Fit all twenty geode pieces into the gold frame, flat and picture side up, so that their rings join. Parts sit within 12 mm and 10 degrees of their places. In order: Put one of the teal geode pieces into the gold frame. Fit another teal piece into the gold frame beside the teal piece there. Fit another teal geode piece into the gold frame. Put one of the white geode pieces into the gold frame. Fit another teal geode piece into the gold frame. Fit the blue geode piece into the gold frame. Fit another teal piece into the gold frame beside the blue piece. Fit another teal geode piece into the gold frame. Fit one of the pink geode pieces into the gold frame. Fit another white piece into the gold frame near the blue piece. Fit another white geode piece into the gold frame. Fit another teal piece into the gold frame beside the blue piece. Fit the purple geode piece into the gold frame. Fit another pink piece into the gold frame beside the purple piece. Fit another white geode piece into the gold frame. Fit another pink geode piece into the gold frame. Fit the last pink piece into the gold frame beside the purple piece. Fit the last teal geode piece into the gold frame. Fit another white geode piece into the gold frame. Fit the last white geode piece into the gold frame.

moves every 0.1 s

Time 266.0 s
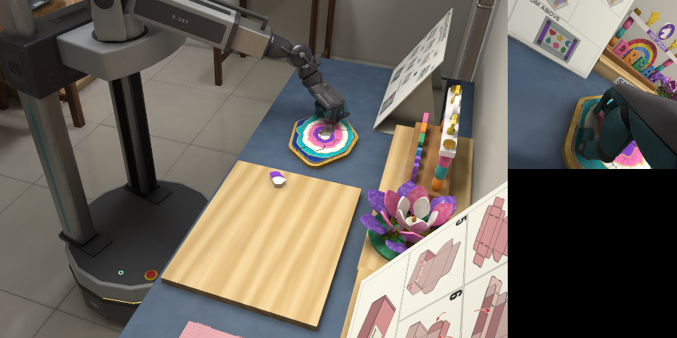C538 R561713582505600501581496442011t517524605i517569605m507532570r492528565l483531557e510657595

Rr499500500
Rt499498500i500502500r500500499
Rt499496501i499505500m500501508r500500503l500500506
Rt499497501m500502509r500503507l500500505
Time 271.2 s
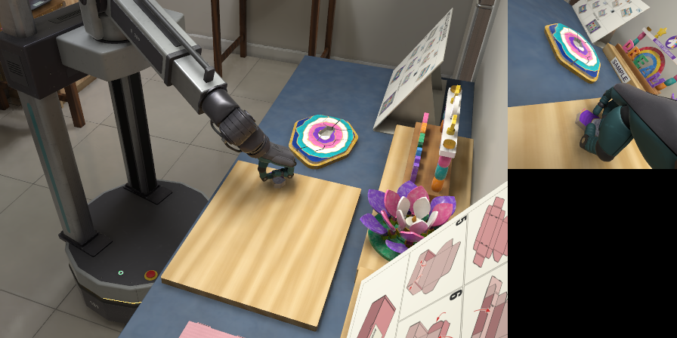C538 R516712508500600500593500537003t518533604i518565605m506536587r491532579l482532570e476655512

Ri501493498m500498496l501499496
Rt500505499i501494498m500498496r500499496l502499496
Rt500505498i501495498m500498496r500499496l502499496
Rt500499502i500503502m500501503r500500502l500501502
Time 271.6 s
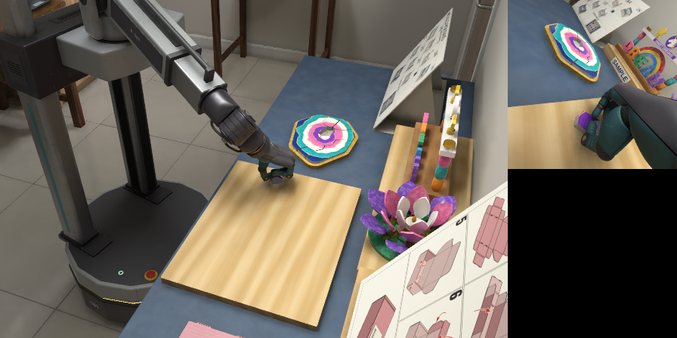C538 R516712508500600500593500537000t518537602i519558602m507534582r491531575l483531565e476655512

Rt500496502i499505503m500501503r500501503l499501504
R500496500t500492502i498509503
R500493500t499490502i498511502m500501502
R500490499t499489502i498511501m500501502l500501502
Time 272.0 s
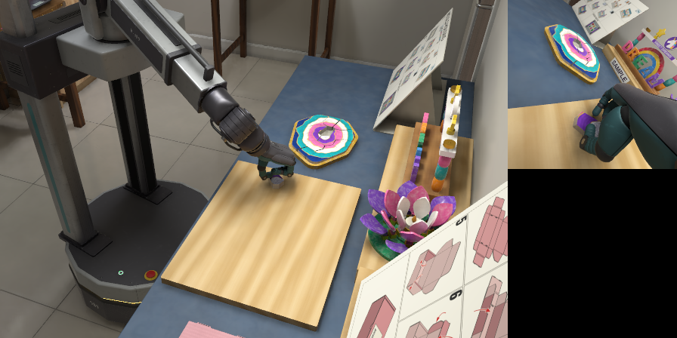C538 R516711508500600500593500537006t518530604i518566605m507535585r491532578l482532569e475654513

R501490499t499491502i499509500m500501502l500501502
R501492499t500495500
R500494500t500498499
hold
